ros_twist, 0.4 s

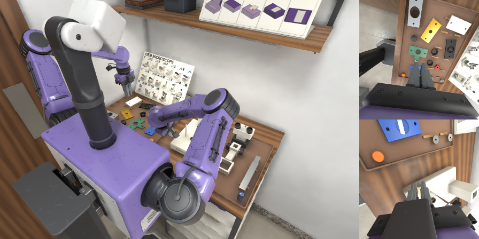R 452 104 85, 49 7 -87, 87 -3 48, 12. L 450 390 222, 0 0 -100, 100 8 0, 8. Base. Camera -131 -387 812, 62 46 -64, 59 -80 0

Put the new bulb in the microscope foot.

right_twist: {linear: {x: 0.041, y: -0.099, z: 0.006}, angular: {x: -1.00, y: -0.01, z: 0.89}}
right_gripper: {position: 0.008}
left_twist: {linear: {x: 0.000, y: 0.000, z: 0.000}, angular: {x: 0.00, y: 0.00, z: 0.00}}
left_gripper: {position: 0.009}
cmd_vel: {linear: {x: 0.000, y: 0.000}, angular: {z: 0.000}}
